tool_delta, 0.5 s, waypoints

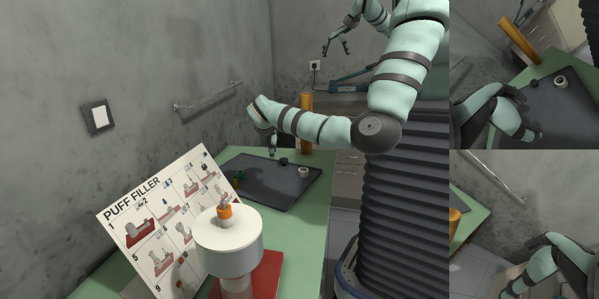R 478 91 1164, 0 100 0, -74 0 68, 81, tips 13 -10 103, 18 89 104, 3 90 105. L 117 355 781, 1 100 0, -20 0 -98, 56, tips 13 -5 104, 18 -74 105, 3 -74 105. Base. Camera 489, -5 38 92, 99 13 0

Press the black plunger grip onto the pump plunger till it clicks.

R499500500t500500500 L538336563501499527501t500500500i500500500m500501500 B500500500
